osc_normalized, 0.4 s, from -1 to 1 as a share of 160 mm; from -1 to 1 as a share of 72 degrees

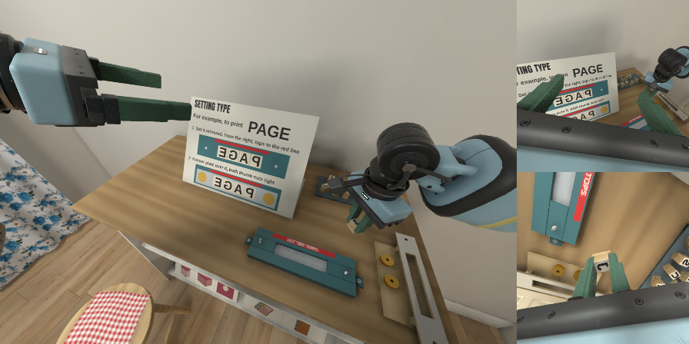R 448 -227 912, 1 -2 -100, 97 26 1, 19. L 468 140 1196, 63 -71 -31, -77 -63 -11, 110. Base. Camera 213 2 1273, 75 2 -66, 2 -100 0

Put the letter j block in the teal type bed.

[-0.326, 0.383, -0.050, 0.006, -0.011, -0.371, 0.72, 0.000, 0.000, 0.000, 0.000, 0.000, 0.000, -1.00, 0.000, 0.000, 0.000]
